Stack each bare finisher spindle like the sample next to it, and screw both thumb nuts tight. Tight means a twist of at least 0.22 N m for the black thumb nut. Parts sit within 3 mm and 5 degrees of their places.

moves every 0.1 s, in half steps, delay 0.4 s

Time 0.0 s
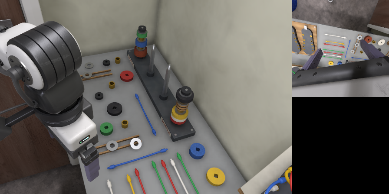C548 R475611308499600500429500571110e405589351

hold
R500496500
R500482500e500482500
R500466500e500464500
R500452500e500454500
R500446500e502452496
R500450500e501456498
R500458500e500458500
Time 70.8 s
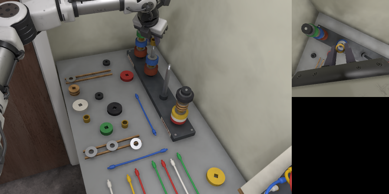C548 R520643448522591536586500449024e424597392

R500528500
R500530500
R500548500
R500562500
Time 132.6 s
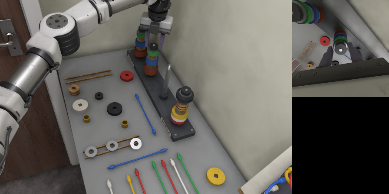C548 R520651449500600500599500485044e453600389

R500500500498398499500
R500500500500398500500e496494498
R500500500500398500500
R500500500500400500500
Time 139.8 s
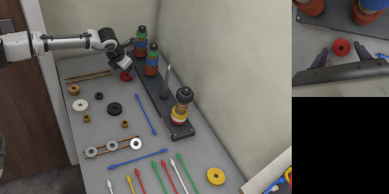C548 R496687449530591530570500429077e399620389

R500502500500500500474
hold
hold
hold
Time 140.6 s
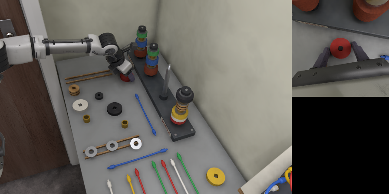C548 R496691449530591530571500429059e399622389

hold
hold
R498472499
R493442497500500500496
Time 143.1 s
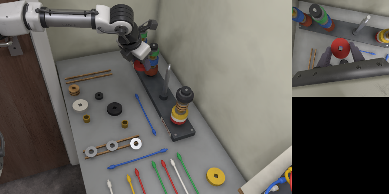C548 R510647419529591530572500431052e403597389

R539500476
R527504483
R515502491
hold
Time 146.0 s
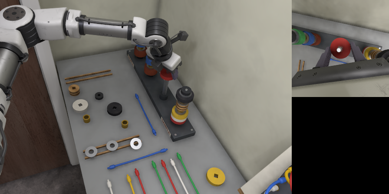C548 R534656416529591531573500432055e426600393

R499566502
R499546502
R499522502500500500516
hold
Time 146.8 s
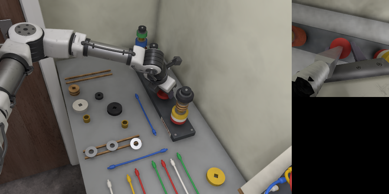C548 R534680416529590531573500432057e427612394

hold
hold
R480492480e483484499
R458486462500500500504
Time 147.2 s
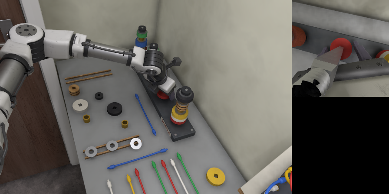C548 R533681417529591531574500432073e427613394

R431484457500502500500
R413486460499504502500
R399490471499506502500
R392492482500506500500
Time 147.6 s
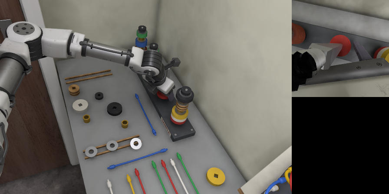C548 R531680414529591531574500432073e426612394

R389496489500506500500e391486466
R388498491e392482457
R389498493499504502500e393484449
R389500493499506502500e393488440
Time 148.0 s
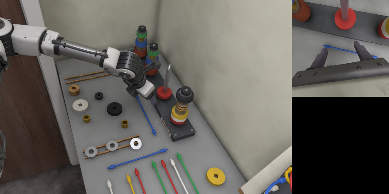C548 R512677407530591530571500430077e409608392

R389498493499506502500e397486431
R390498492500506500500e401486422
R398500493
R407500494499504502500
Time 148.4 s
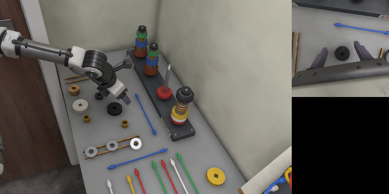C548 R489676405531590529569500427077e385605383

R422504494499504502500
R436506496
R455512498500502500500
R470514498
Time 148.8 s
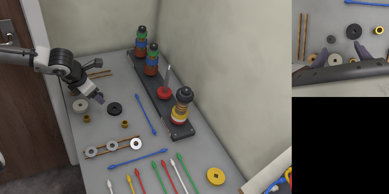C548 R466676404532590528566500425077e364603368

R487510499
R496504498
R500502500
hold
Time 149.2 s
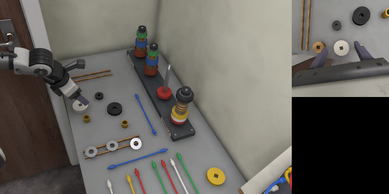C548 R454677403533590528564500424077e354602356

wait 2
R500522500
R503544499500502500500
R504550500
R502542501
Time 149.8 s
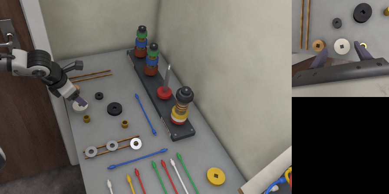C548 R453678403532590528564500424077e353603354

R500530500
R500518500
R500510500
R500506500
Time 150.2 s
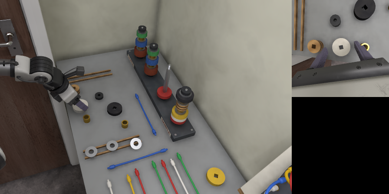C548 R454685403533591527564500423077e353607356

R500504500
hold
hold
R500500500499500502474
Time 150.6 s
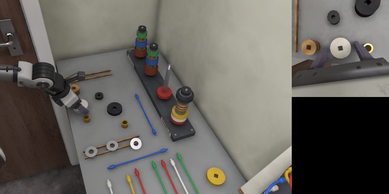C548 R454690403533590527564500423077e353611356

hold
hold
hold
hold
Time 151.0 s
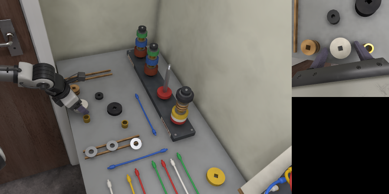C548 R454691403533590527564500423077e353611356

hold
R500500500500500500495
hold
hold
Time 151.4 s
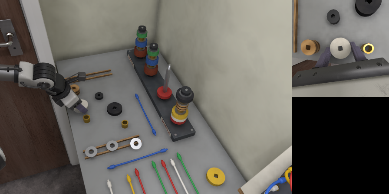C548 R454691403532591527564500423056e354611357

R500500500500500500496
R500500500500500500508
hold
hold
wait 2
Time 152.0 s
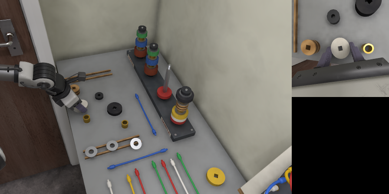C548 R454691403532591527564500423052e354611357

R504474500
R513448501500502500500
R532430503500506500500
R554426506499510497500
R574430510500512500500
R585436511500512500500e560464559
R589440510500510500500e564468558
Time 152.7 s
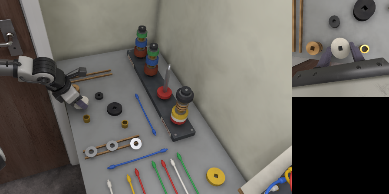C548 R455684403532591527563500422052e354607357

R589442510501510498500e568472554
R589442510501512498500
R588442512500512500500
R587442511500510500500
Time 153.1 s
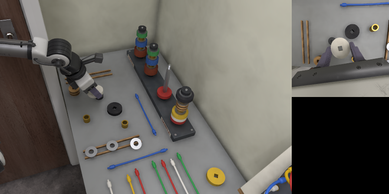C548 R471669405534591524556500417052e363599366

R587442510501510498500
R587442510501512498500e575478533
R587444511500512500500e577476529
R580452511500510500500e572484525
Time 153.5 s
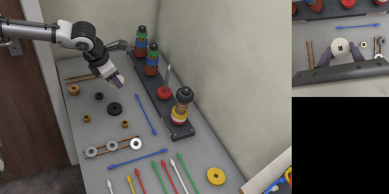C548 R490657407536591521549500413052e378594377

R573460512500508500500e567490521
R562470512501508498500e558496517
R552480510501506498500e549498513
R540492509500504500500e537502510
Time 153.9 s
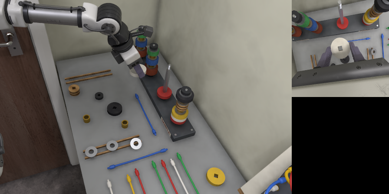C548 R508645409538591517542500409052e395590385

R529498508500502500500e530502506
R515500505
hold
hold
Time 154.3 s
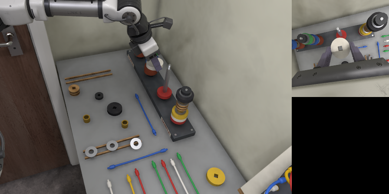C548 R521639411539591516537500407052e408588388

R500500500
R504500502
R517500507
R528502512
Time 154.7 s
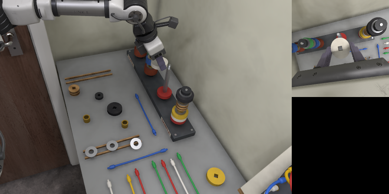C548 R524639412539591515537500407052e412589389

R536504513
R536504513
R529504513
R520504509e519500502
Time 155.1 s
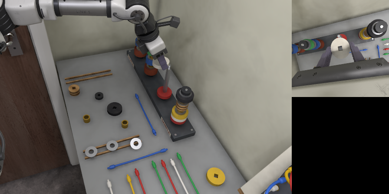C548 R526639413539591515537500407052e413589389

R511506505e511498500
R504508502e502502501
R500514500e499506502
R500518500e499506502
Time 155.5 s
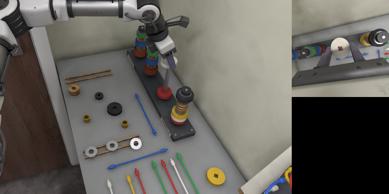C548 R533640416539591515537500407052e420591391

R500520500
R500522500
R500520500
R500518500
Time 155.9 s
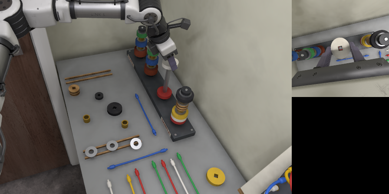C548 R534643416539591515537500407052e422591391

R500518500
R500524500
R500548500e498520504
R500576500e502528505
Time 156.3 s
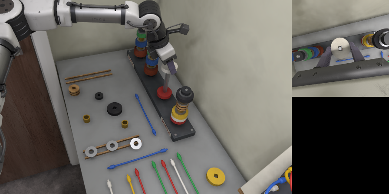C548 R534647416539591515537500407052e422593391

R500576500500500500504e504530506
R500568500500500500504e502530505
R500564500
R502560501
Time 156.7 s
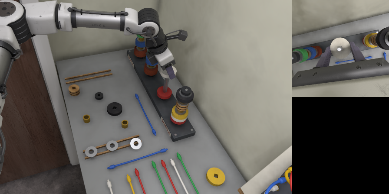C548 R534655416539591515537500407055e421596392

R500550500500500500490
R500540500
R500526500
R500514500500500500516
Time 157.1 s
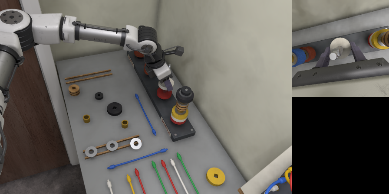C548 R534669416539591515537500407056e422602393

hold
hold
hold
hold
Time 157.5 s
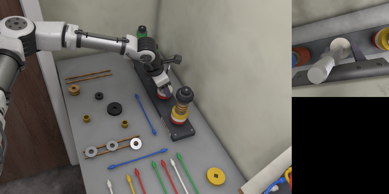C548 R534676416539591515537500407057e423608394

hold
R475492487e473484497
R454486469500500500504e450478494
R449484443500506500500e445476491
R461488415500512500500e454480491
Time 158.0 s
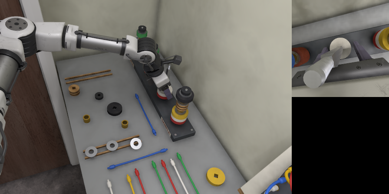C548 R534677416539591515537500407073e423608394

R481494398500514500500e475480493
R498500390500514500500
R509504388499514502500
R513504390499516502500
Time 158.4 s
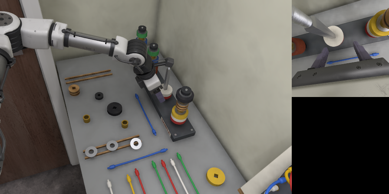C548 R525674407540591514534500406073e415604393

R523502392500516500500
R535502395498514499500e554496506
R553504403498514499500
R568504414500516500500
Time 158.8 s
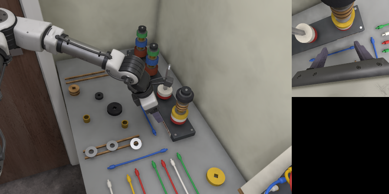C548 R525674384541591510524500403077e413601392

R582502427500516500500
R590500434500514500500
R594500438500514500500e605506484
R594502440500516500500e604506477
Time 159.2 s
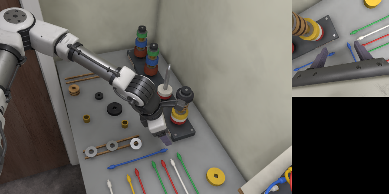C548 R533674363542591506513500401077e424601393

R587502446500514500500e594510473
R579502449498512499500e582512472
R567504457499510497500
R556506466501510498500
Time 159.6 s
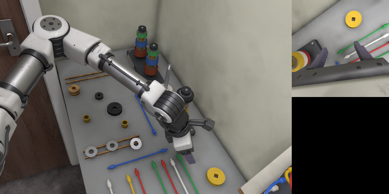C548 R552675349542591501503500400077e447604391

R539512476
R524516484500504500500
R511512494
hold
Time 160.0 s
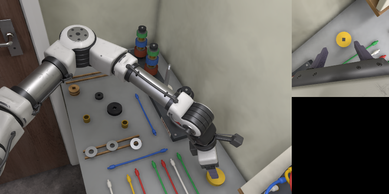C548 R568676338542591497494500400077e465606385

hold
hold
R500524500
R502546501
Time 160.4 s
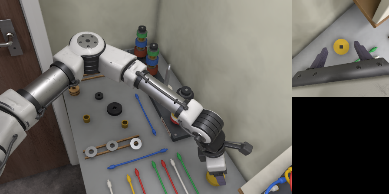C548 R572678336542591496491500400077e471609382

R502552501
R502544501e502518501
R499532502
R500518500
R498510499
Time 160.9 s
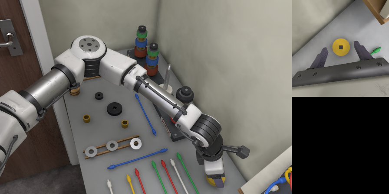C548 R573684336542591496491500400077e471612382

R500506500
hold
hold
R500500500500500500474
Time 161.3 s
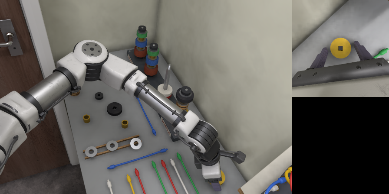C548 R573690336542591496491500400077e472615382

hold
hold
hold
hold
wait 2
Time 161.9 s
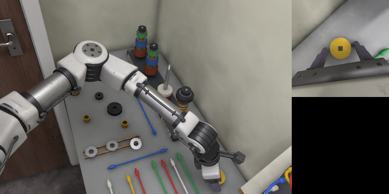C548 R573691336542591496491500400077e472615382

R500500500500500500495
hold
hold
R495474502
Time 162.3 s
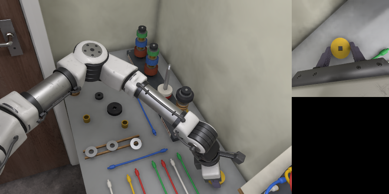C548 R573691336542591496491500400053e472615382

R486448507500496500496
R463434519501490498508
R440436533500484500500e438454528
R423446543500482500500e424454528
R415456546500482500500e414460528
R412462547499482502500e406466527
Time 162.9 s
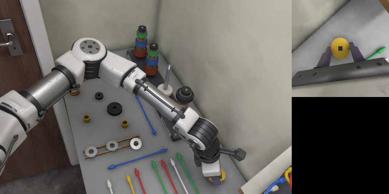C548 R571686336542591497492500400051e470613383

R411460549499482502500e404466519
R410462551499482502500e400468513
R412462551500482500500e399470506
R421460557500482500500e402470501
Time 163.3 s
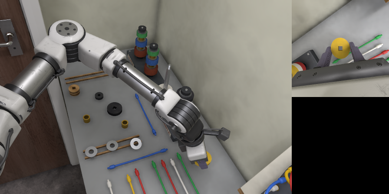C548 R556674345543590502504500400052e455604389

R428456565500480500500e407472494
R442454577499480502500e417474490
R458454586499482502500e433480488
R475452592500482500500e450484489
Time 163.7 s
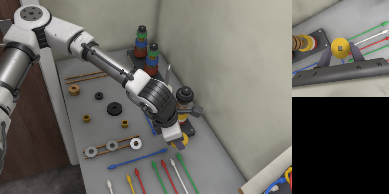C548 R538665355542590507517500402052e434597392

R485452596500482500500e465486491
R488452597500482500500e475486491
R489454596500482500500e483486493
R492458588502484501500
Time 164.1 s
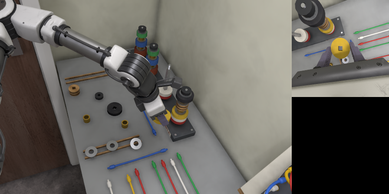C548 R525656371540591513531500405052e416592391

R498464580502486501500
R505476568500488500500
R508484556500488500500
R512492542501492498500e513496501
